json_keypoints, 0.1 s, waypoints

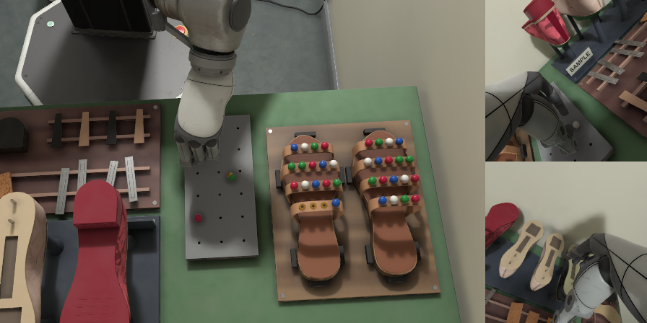R 630 56 301, 0 0 -100, 100 0 0, 104, tips 9 -10 133, 25 112 135, 7 113 135, -11 113 131. L 524 372 33, 7 0 -100, -99 12 -7, 8, tips 17 -33 122, 18 -68 124, 7 -47 80, -11 -44 71. Base. Camera 862 483 839, -37 -5 -93, -9 100 -2
{"right": {"points": [630.7, 56.0, 421.2, 568.6, 55.7, 301.3, 692.3, 55.7, 301.1], "thumb": [8.8, -10.0, 133.1], "index": [24.9, 112.2, 134.9], "middle": [6.5, 112.7, 135.3], "ring": [-11.4, 113.1, 131.4]}, "left": {"points": [515.4, 372.3, 152.2, 510.2, 373.4, 31.5, 537.8, 370.0, 33.5], "thumb": [16.9, -33.4, 121.9], "index": [18.1, -67.6, 123.8], "middle": [7.2, -47.5, 79.6], "ring": [-10.5, -43.5, 71.4]}, "base": [0.0, 0.0, 0.000]}

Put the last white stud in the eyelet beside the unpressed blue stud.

{"right": {"points": [630.0, 55.4, 421.6, 568.0, 55.3, 301.7, 691.7, 55.3, 301.5]}, "left": {"points": [513.7, 366.7, 134.0, 512.1, 367.7, 13.5, 533.8, 365.1, 15.2], "thumb": [17.9, -37.5, 121.9], "index": [19.1, -62.6, 123.8], "middle": [7.1, -47.6, 79.0], "ring": [-10.5, -43.5, 71.5]}, "base": [0.1, 0.2, 0.000]}
